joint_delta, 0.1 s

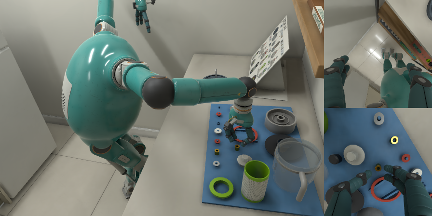R joints 97 123 -91 106 106 -74 -106, 342 -557 58, -1 0 -100, -32 95 0, 26, tips 0 -22 145, 12 21 146, -12 21 146. L joints 153 95 -85 131 -45 102 -19, 287 236 278, 0 0 -100, 0 -100 0, 126, tips 0 75 145, 12 -74 147, -12 -74 147. Torso joints 415. Base. Camera -142 -1112 767, 27 75 -60, 91 -40 -9

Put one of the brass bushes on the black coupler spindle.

R495498495503496512503501t500500499i500500500m500500500 B500500500
